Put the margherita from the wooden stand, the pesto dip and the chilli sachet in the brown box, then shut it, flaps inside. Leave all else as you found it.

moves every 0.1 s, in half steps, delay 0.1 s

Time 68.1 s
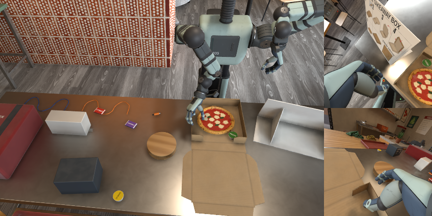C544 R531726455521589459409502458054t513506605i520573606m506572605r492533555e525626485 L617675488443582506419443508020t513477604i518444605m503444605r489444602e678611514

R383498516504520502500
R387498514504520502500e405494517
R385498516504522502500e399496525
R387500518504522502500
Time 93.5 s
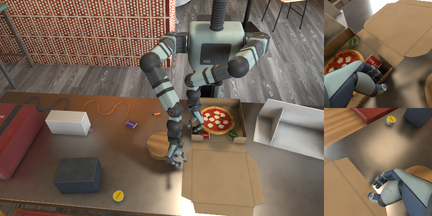C544 R513741404562574474422562491021t513523604i520556605m506556605r492534556e481643465 L529742455451585482413454521014t513474604i518447606m503447605r489446602e573649462

R502518502 Lt500496500i500506500m500505500r500505500
R502516502 Lt500496500i500501500m500506500r500505500
R502512502 Lt500496500m500506500r500505500
R502508502 Lt500495500m500502499r500505500
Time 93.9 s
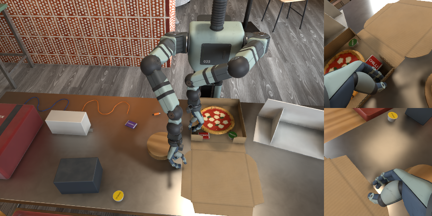C544 R513745404562574473422562491021t513523604i520556605m506556605r492534556e481646465 L529742455451585482413454521005t513470605i518451606m503452606r489453602e573649462

Lt500496499i500505499m500502499r500506500
Lt501490496i499509497m500504497r500502499
Lt501484493i499512496m500506497r501504498
Lt502483493r501505498
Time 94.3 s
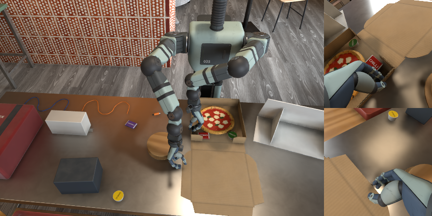C544 R513746404562574474422562491021t513523604i520556605m506556605r492534556e481647464 L529742455451585482413455521002t513469604i518454605m503453605r489455603e573649462

Li500508497r501503499
hold
Lr501503499
Lt501485494
hold
L502498502
L504492502500500504500
L504484502500500506500
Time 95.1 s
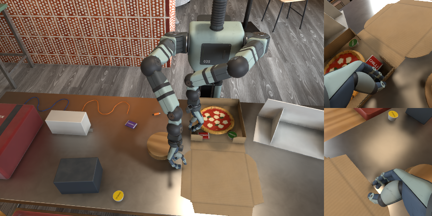C544 R513746404562574473422562491021t513523604i520556605m506556605r492534556e481646464 L529742455451586482413455521002t513468604i518455605m503453605r490455603e573649462

R504498504 L508474502500500508500
R508498504 L508470502501500510500
R514498501 L508476502500500508500
R522498501 L506486502500500506500
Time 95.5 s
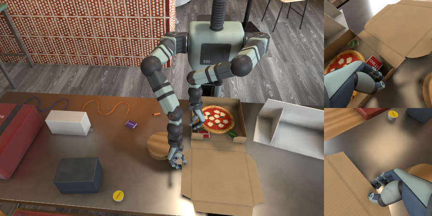C544 R513746404562574473422562491021t513523604i520556605m506556605r492534556e482646464 L530738455448583482415451521001t513468604i518455605m503454605r490456603e577646460

R528498501
R528500501 L502500502r500504498
R524500499 L500508502500500498500
R516498499t499501501 L498514502500500496500
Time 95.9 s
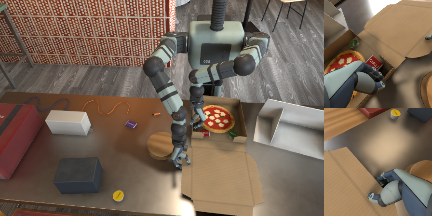C544 R518746404562574474422562491021t513523604i520556605m506556605r492534556e485647463 L530737455446582482416450521001t513468604i518455605m503454605r490456603e578645459

R508498502t500501500 L498516502500500496500
L498514504500500498500
Ri500498500
hold
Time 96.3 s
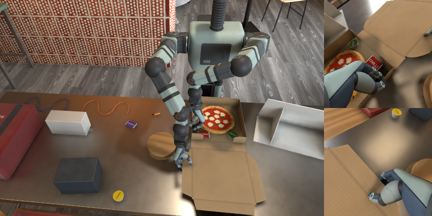C544 R520746404562574474422562491020t513523604i520557605m506556605r492534556e486647463 L530740454449584482414453521001t513468604i518455605m503454605r489456602e575647461

hold
hold
Ri500498500 Lt500492497i499504498m501502499r500502499
Lt499500500i500501500m500501500r500500501
Ri501498499 Lt500501500i500499500m500499500r500499500
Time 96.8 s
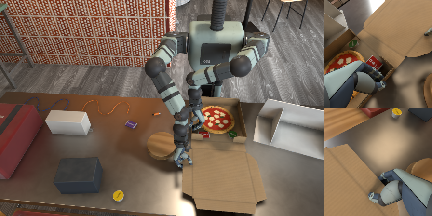C544 R520746404562574474422562491020t513524604i520556606m506556605r492534556e486647463 L530740455449584482414453521002t513469604i518455605m503454605r489456602e575647461

hold
Ri500498499 Lt500501500i500499500m500498500r500499499
Li500499500m500498500r500498500
Lt500505500i500495500m500495500r500494500
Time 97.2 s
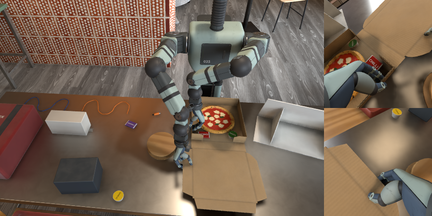C544 R520746404562574474422562491019t513524604i520555605m506556605r492534556e486647463 L530740455449584482415452521006t513471604i518453605m503452605r489454602e575647461

Lt500507500i500490499m500493500r500491500
Ri500499500 Lt500506500r500491500
Lt500503500i499495500
hold
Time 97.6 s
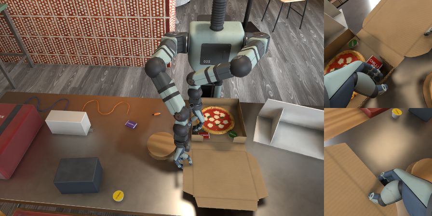C544 R520746404562574474422562491019t513524604i520555605m506556605r492534556e486647463 L529740455449584482415452521019t513477604i518444605m503445605r489445602e575647461

Rt500499500 Li500501501
L502494502i500501500
L502484500500500498500
L506468496
L513454487e516456501
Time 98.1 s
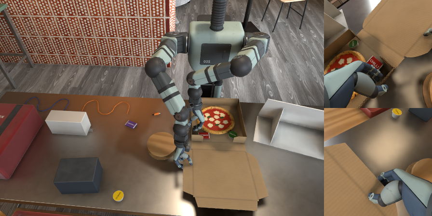C544 R520746404562574474422562491020t513523604i520555605m506556605r492534556e486647463 L530739455449584482414453521020t513477604i518444605m503445605r489444602e576646461

L528454468500500502500e538450492
Ri499500501 L547466445502502508500e569462476
L562480427505504512500
L572488414505504516500
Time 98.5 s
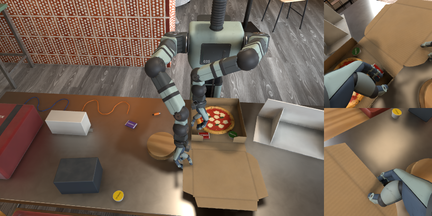C544 R520746404562574473422562491020t513523604i520556605m506556605r492534556e486647463 L534731448448584483415451521020t513477604i518444605m503445605r489444602e583638459

L569494410505504516500
Ri500498499 L563500411505504516500
L553510407503504514500
L539522404503504512500
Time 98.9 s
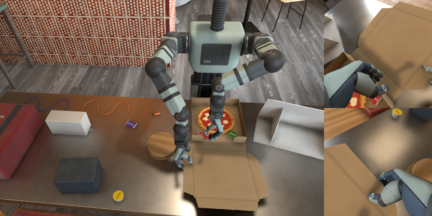C544 R520746403562574474422562491021t513523604i519556606m506556605r492534556e486647463 L548730429438578488422441521020t513477604i518444605m503445605r489444602e605637453

L529534398503502512500
L523538401503502512500
Ri500499499 L517540413501502510500
L513538437500502506500
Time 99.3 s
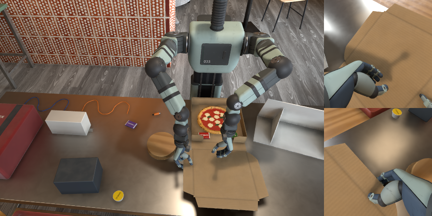C544 R520746404562574474422562491020t513523604i520556605m506556605r492534556e486647463 L554736408432573491428434521020t513477604i518444605m503445605r489444602e611644450

L508540466
L503538488500500502500
L500534500
L500526502m501498500r501500500
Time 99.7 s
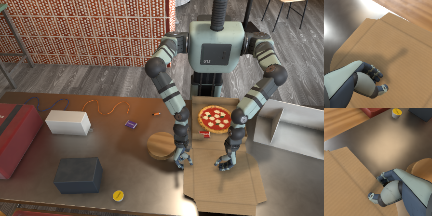C544 R520746404562574474422562491021t513523604i520557605m506556605r492534556e486647463 L556744399430571492430432521019t513477604i518444605m503446605r489444602e609652449

Ri500495500 L500522504m501496501
Lm500493502r500496501
R500496500500500502500i500492499 Lm500491503r500493502
Ri499490498 Lm500489504
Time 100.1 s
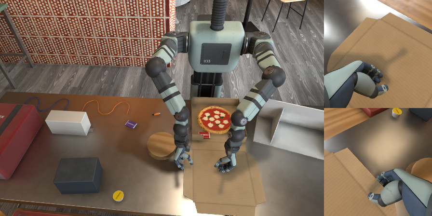C544 R520746404562574474422563491023t513523604i520561606m506556606r492534556e486648463 L556747399430571492429433521017t513477604i518444605m504451603r490449601e608654449

Ri499490498m500499499 Lm500488504r500491502
Ri499489497 Lm500487504r499490502
R500494500i499489497m499499499 Lm500486504r499490502
R504490500500498500500 Lm500486504r499490502
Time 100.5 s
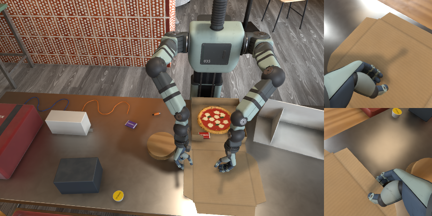C544 R520747404562574474422562491022t513523604i521559606m506556605r492534556e486648462 L556747399430571492429433521017t513477604i518444605m504450604r490448601e608654449

R506486498i498489497 L498514502m500485503r499490502
R512482497498498500500 L498516504m500485503r499489502
R520478497498498500500i498488497 Lm500485503
R526476499 L500518504m500485503
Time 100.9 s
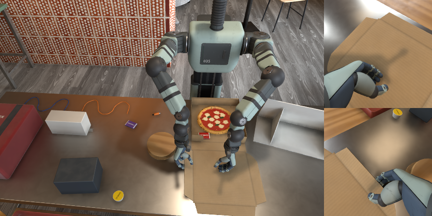C544 R521745404562574475422562491023t513523604i520559606m505557605r492534556e487647462 L556746399430571492429433521019t513477604i518444605m504447604r490445602e607654449

R532478498500498500500i499486496m501497499
R536482498i498485496m501496499 Lm499485503r499491502
R540488498i498484496
R542494498m500495499
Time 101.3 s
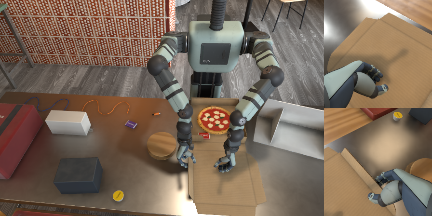C544 R524742403562574475422562490023t513523604i520559606m505558606r492534556e489645462 L556746399430571492429433521019t513477604i518444605m503446605r490444602e607654449

R544498500i498485496m500495499 Lm500485503
R544502500m500495499
R544506498i499489496m500494498
R542514498i500494497
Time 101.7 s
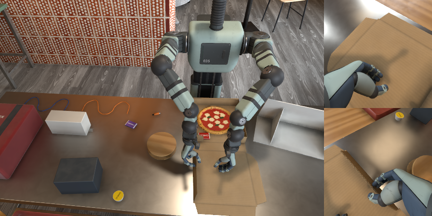C544 R530741403562574474422561490019t513523604i519550604m506558606r492534556e493645461 L556746399430571492429433521020t513477604i518444605m503445605r490444602e607654449

R540520498i501505502m499490498 Lm499485503
R532526500i501511503
R522530501i501511503m499495500
R512528501m500500501
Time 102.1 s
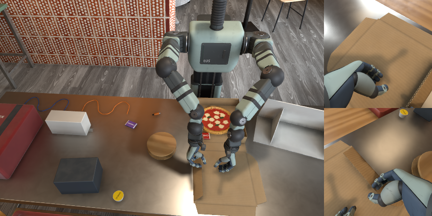C544 R536744402562574475422562489015t513523604i519551604m505549603r492534556e498648460 L556746398430571492429433522020t513477604i518444605m503445605r490444602e607655449

R508524504m500503502
Ri500503501m500505502
Rm500506503 Lm500484503
Ri501503501m500507503 Lr499492501
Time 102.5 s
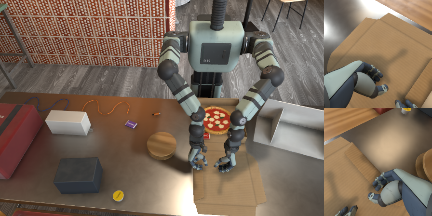C544 R537746402563574474422562489016t513523604i520554605m505549603r492534556e499650459 L556746399430571492429433522020t513477604i518444605m503445605r490444602e607655449

Rm500508503
R500512502m500509503
Rm500510503
Rm500511504 Lr499493501
R498512504t500498500i500505500m500514503 Lm499485503
R494508504m500516503
R490502503m500517503
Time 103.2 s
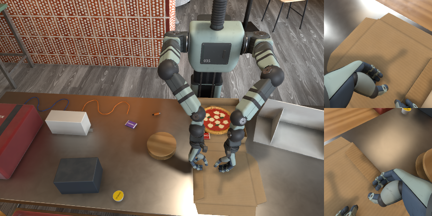C544 R537746402563574474423562489018t513523604i520556605m505551604r492534556e499650459 L556746399430571492429433522020t513477604i518444605m504445605r490444602e607655449

R480494503502500502500i500503501m500516503
R474486503502500504500i500499501m500514503 Lm499484503
R472486505502502508500i500498500 L502518506
R474490505501504512500 L509510510
